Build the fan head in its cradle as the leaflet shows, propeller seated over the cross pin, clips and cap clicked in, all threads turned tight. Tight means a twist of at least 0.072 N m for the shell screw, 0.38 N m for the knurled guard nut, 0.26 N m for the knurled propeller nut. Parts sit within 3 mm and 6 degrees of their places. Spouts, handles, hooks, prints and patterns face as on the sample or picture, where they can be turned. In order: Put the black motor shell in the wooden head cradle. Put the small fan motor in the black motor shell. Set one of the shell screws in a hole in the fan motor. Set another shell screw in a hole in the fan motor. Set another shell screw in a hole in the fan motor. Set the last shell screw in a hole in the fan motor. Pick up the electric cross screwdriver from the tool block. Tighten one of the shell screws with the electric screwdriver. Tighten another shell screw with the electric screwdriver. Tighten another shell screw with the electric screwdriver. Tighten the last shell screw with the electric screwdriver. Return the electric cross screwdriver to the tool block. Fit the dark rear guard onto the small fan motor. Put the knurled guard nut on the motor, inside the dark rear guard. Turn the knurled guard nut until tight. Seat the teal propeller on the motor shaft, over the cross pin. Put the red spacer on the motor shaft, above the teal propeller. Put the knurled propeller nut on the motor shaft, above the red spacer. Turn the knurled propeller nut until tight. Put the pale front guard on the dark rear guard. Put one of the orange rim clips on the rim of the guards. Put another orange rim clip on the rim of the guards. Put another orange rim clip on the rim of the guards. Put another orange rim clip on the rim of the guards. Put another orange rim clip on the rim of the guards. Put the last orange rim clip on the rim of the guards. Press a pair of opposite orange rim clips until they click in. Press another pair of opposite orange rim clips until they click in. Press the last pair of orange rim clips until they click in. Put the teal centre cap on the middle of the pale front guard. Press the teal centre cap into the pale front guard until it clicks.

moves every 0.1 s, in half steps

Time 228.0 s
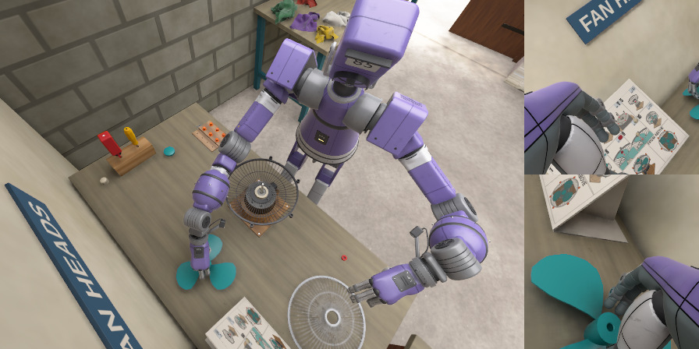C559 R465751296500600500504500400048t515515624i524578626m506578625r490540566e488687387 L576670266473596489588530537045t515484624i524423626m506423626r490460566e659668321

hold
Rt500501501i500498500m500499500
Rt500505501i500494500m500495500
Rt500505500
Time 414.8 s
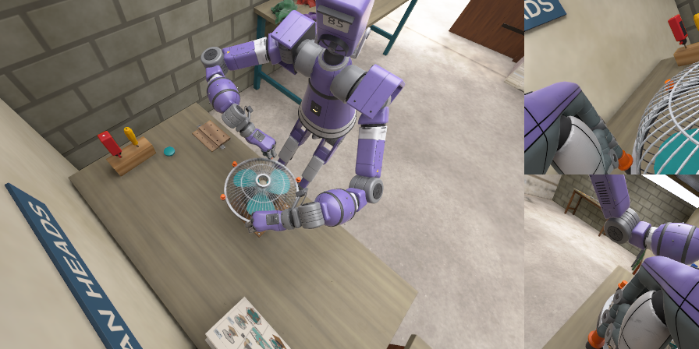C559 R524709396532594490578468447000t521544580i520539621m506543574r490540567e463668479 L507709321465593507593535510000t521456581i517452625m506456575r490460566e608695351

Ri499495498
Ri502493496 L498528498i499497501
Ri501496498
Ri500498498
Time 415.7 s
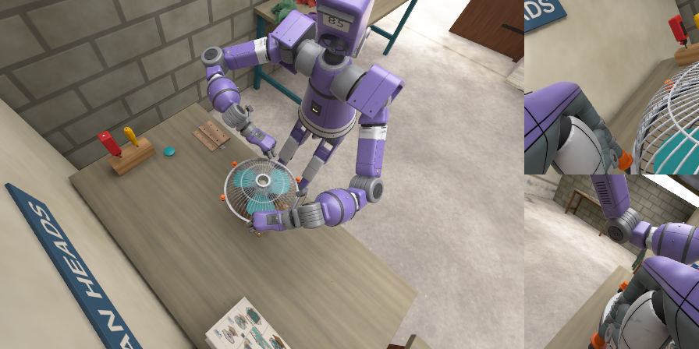C559 R524709396531594491578469447000t521544580i519539620m506543574r490540567e463668479 L507709321464593506593535510000t521456581i517452625m506456575r490460566e608695352

R494524499i499501501 L498538498
R494526499i499501501
L496540499
Ri500500499
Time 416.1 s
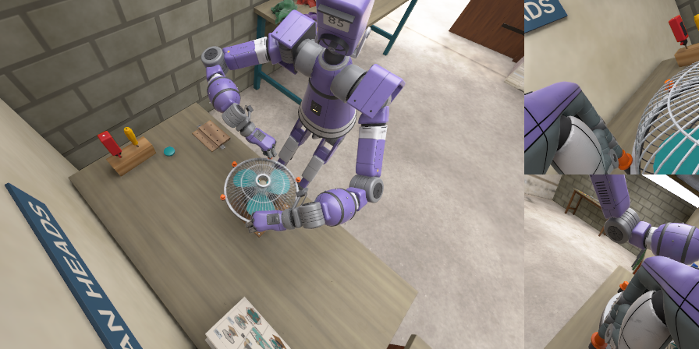C559 R524709396531594490578468447000t521544580i519539621m506543574r490540567e463668479 L507709321464593506593536510000t521456581i517452625m506456575r490460566e608695352

Ri499501500 Li499498501
Ri498503501
hold
Li500499500
L498542498i500498501
R493528497i499502501 L498544498i499497501
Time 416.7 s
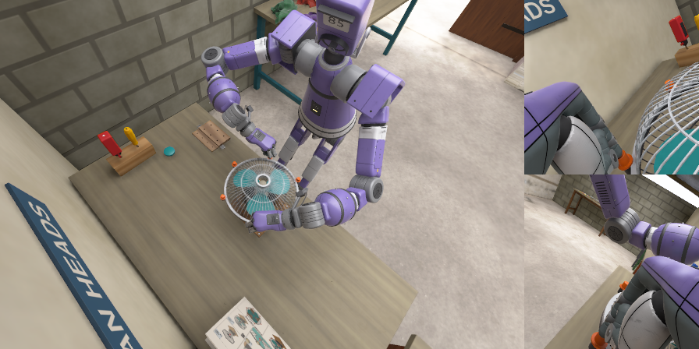C559 R524709396531594490578468447000t521544580i519540621m506543574r490540567e463668479 L507709321463593506593536510000t521456581i517452625m506456575r490460566e608695352

L498546500
L498548498i499500500
R493530497 Li500499500
Ri499501501 L496548499i499500500
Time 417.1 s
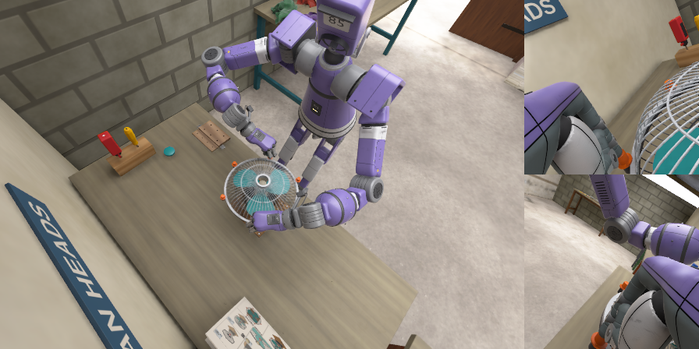C559 R524709396531594490578468447000t521544580i519540621m506543574r490540567e463668479 L507709321463593506593536510000t521456581i517451625m506456575r490460566e608695352

Li500499500
Li499498501
R494530499
hold
R494522499i499502501 L498540498
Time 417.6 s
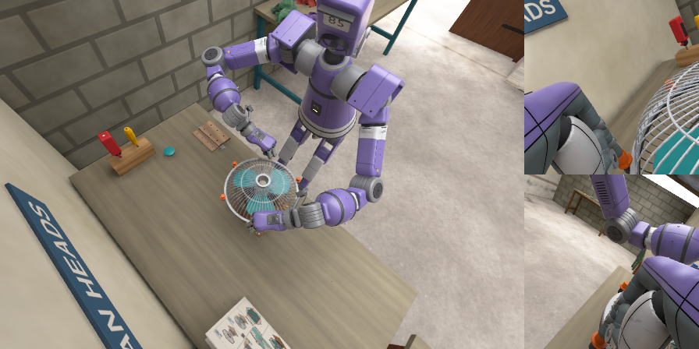C559 R524709396531594490578468447000t521544580i519539621m506543574r490540567e463668479 L507709321463593506593536510000t521456581i517452625m506456575r490460566e608695352

R494508501i499503501 L498528500
R488492500502502500500i498503501 L498512500
R477472497500508500500i498503500 L500498502
R453460495500518500500 L511480504501504496500i500501500
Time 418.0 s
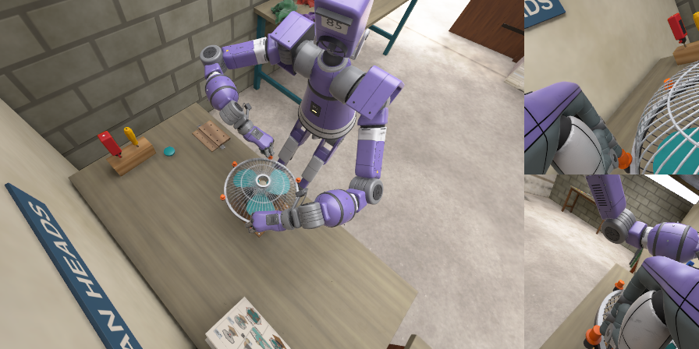C559 R521706396531595490577469444000t521544580i518543622m506543574r490540567e462667481 L507709321466594507594533510000t521456581i517451625m506456575r490460566e608695351

R424466495500528502500i499504502e496464541 L533464505500508498500
R401478488502536502500e498468543 L560462507500514498500i500501500
R394488479502538500500i499502501e499478535 L584474510499520496500
R396502469502538500500e498490516 L597490514501522496500
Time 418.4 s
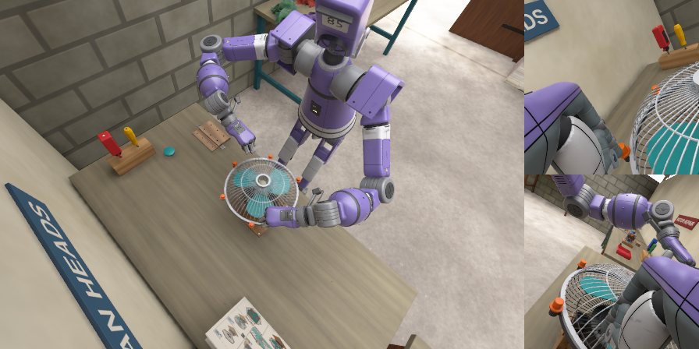C559 R501701393527595484561470426000t521544580i517546624m506543574r490540567e461661489 L520702323468594510595532499000t521456581i517453624m506456575r490460566e616691349

R399512458502538502500i500501500e498496502 L602496521501524496500
R422526463502532502500i500502501e501504494 L596504532501524496500
R452542475500522502500i500502501e503514493 L593512543501526496500
R482546490500510500500e504516497 L573528540501520496500
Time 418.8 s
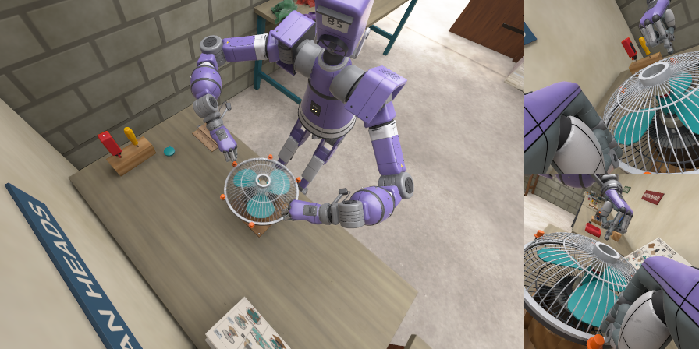C559 R487705386523595480546471416000t521544580i518547624m506543574r490540567e461661488 L538702329472595514594530486000t521456581i517453624m506456575r490460566e633687352

R498528498500504500500 L542542526501514496500
R500512498 L518542511
R500514500 L505536503
R500516500 L502524500
